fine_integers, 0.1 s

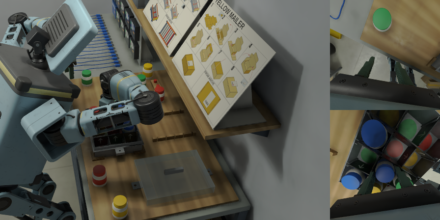R 371 -110 88, 0 -1 -100, -91 -41 0, 57. L 349 251 128, 1 0 -100, -9 -100 0, 57. Base. Camera -316 -1271 1208, 51 59 -62, 79 -60 8
37144,-11028,8779,26362,-16980,55,5662,34859,25085,12776,31359,-1432,111,5746,0,0,0

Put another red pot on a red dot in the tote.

37144,-11028,9979,26354,-16985,54,6163,34852,25106,12775,31359,-1433,110,5746,1,0,-1
